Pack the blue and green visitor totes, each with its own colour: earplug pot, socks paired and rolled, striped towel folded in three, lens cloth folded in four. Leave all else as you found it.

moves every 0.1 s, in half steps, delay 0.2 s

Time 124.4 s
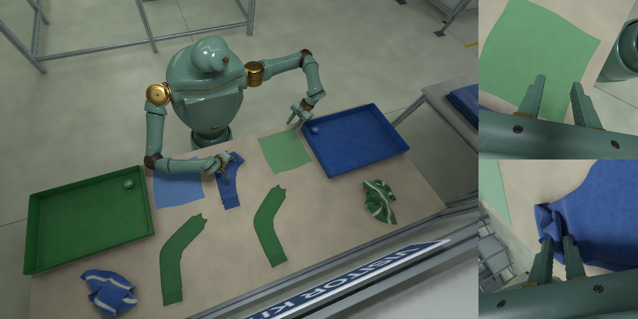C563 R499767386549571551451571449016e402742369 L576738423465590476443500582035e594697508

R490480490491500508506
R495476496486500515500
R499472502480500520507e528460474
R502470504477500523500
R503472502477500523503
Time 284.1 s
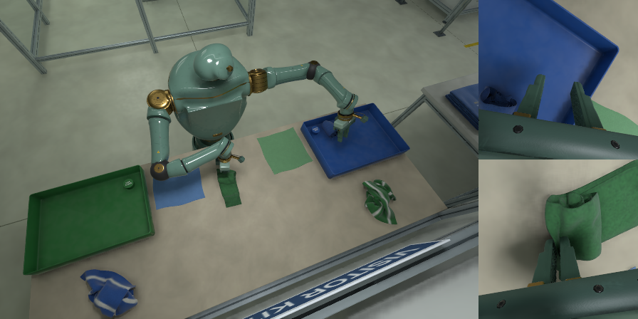C563 R489766367500600490505490401007e422715344 L641733401527591467423500436036e602698486

R503480480514496501500
R501480478514496501500
R501482478514496501500
R503484477514496501500
R503488477516496502500
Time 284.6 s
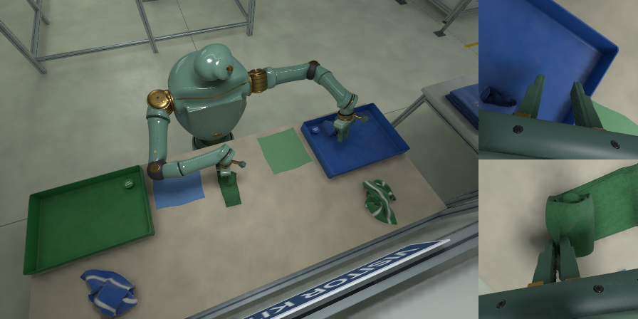C563 R490761362500600504509504400007e420713344 L641733401527591467423500436036e602698486

R504490475516498502500
R502492474517498501500
R502494474517498501500
R502496474517498501500
R504494472516498502500
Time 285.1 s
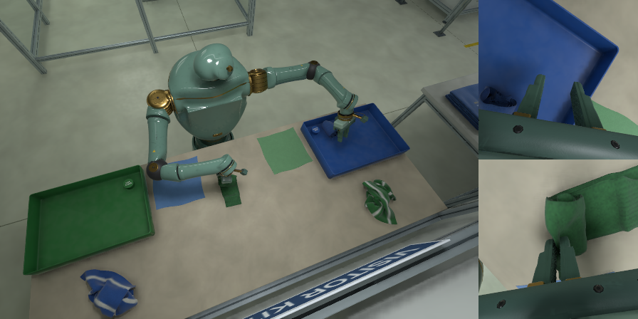C563 R491758356498598519511519402007e420712344 L641733401527591467423500436036e602698486

R502496474516498502500
R503498477516500502500
R503502477514500501500
R503504477512500501500
R503508477512498501500
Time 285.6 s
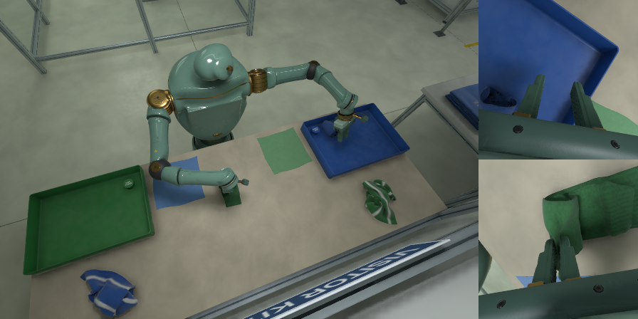C563 R491757349496594533512533407007e423711344 L641733401527591467423500436036e602698486

R503508477512500501500
R501508478512500501500
R503508480512500501500
R501508478509500502500
R503510477507500500500
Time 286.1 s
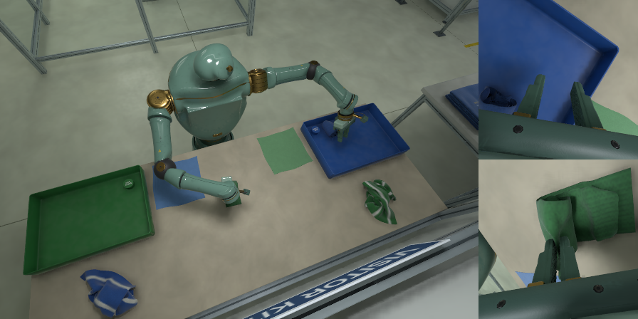C563 R492759342494590544512544411007e428712345 L641733401527591467423500436036e602698486

R503510477
R503512477
R501510478496500499500
R502508484
R501506488
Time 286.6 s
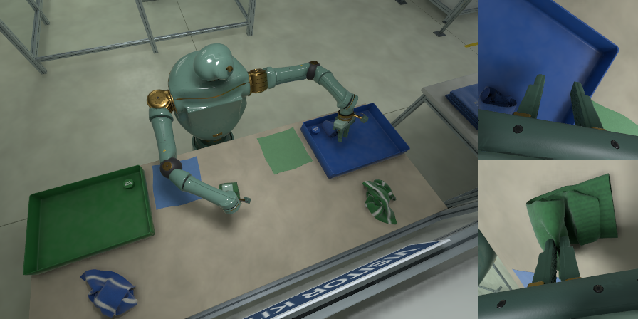C563 R493762336494587549511549414007e434712346 L641733401527591467423500436036e602698486

hold
hold
hold
hold
hold
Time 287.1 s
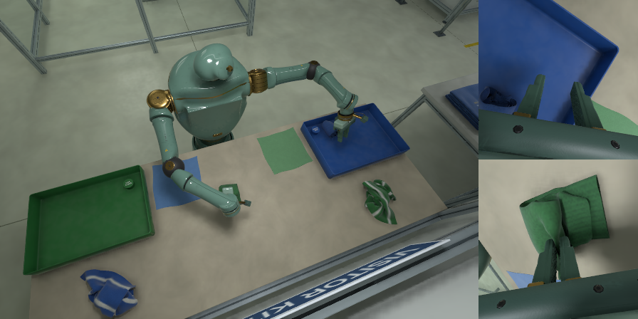C563 R493763333494588547512547413007e436712347 L641733401527591467423500436036e602698486

R501502496497498500500
R503506492497496500500
R507512490497492500500
R507516488496492499500
R507514488496492499500
R506510489497494500504
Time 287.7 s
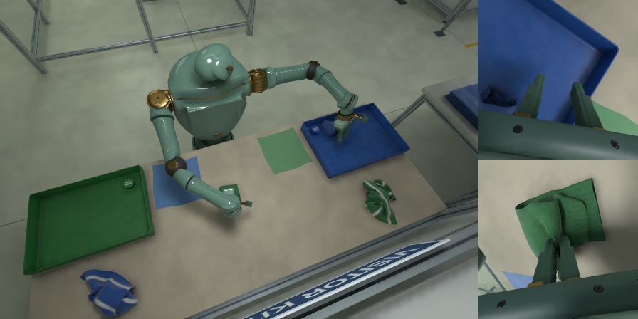C563 R494765332492589545515546412007e438713347 L641733401527591467423500436036e602698486

R505506494498496499500
R502502497498498499507
hold
hold
R500496500498500499500
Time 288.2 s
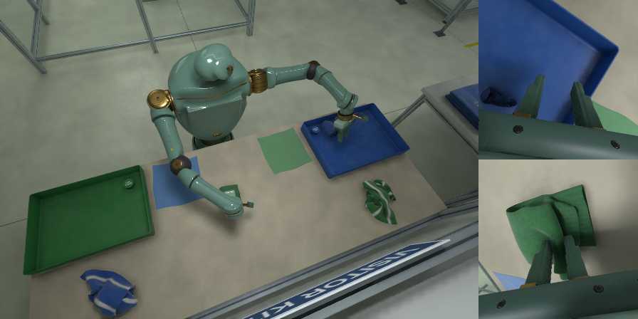C563 R496767330491590543518544412018e443713349 L641733401527591467423500436036e602698486

R500494497496500499500
R500486493488500499500
R501480488484500498500
R503474487481500495500
R501474488479500494511e473500489
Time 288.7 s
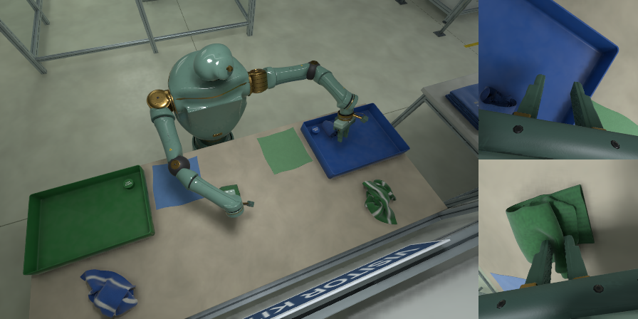C563 R496765328492592538519539410018e441713349 L641733401527591467423500436036e602698486

R500468497476498495500e464498488
R495464509474498495517
R493458520472498494500
R491456525470496492508
R492460524475496493500
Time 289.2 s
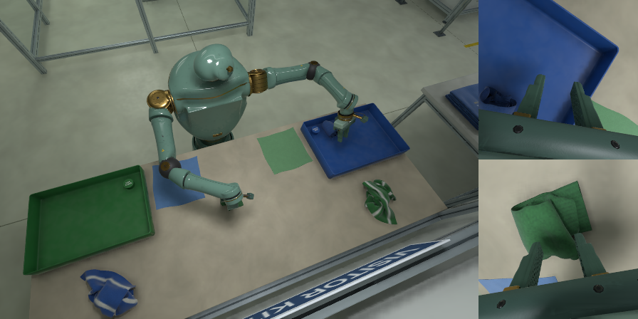C563 R496757328496598518521518404044e433711345 L641733401527591467423500436036e602698486

R494470518481498495500
R497482510
R499494504497498500500
hold
R499500502
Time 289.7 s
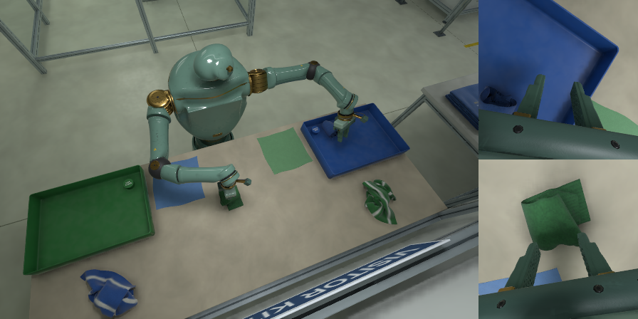C563 R495750332500600500524500403052e424707343 L641733401527591467423500436036e602698486

R498500503500500500500
R497506510494500498500
R497514520487498497503
R496524532479496494500
R494530541473494492495
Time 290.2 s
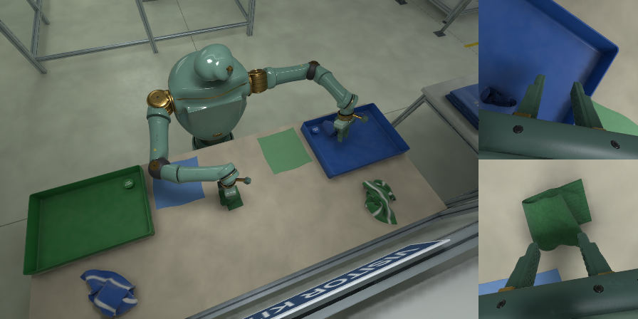C563 R494751333501600497525497403053e423707343 L641733401527591467423500436036e602698486

R493536542472494494500
R493536535475496493500
R499534522479498494500
R500532507482498494500
R500532500485500496500
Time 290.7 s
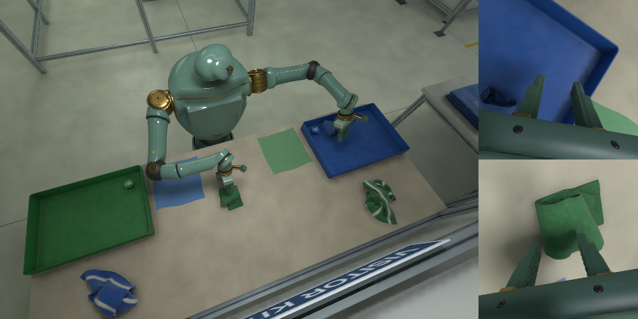C563 R493759343508597475528474408050e418714344 L641733401527591467423500436036e602698486

R500532497487500497500e496534512
R501526498491500498500
R501522498494500498500
R498518499
R498516499
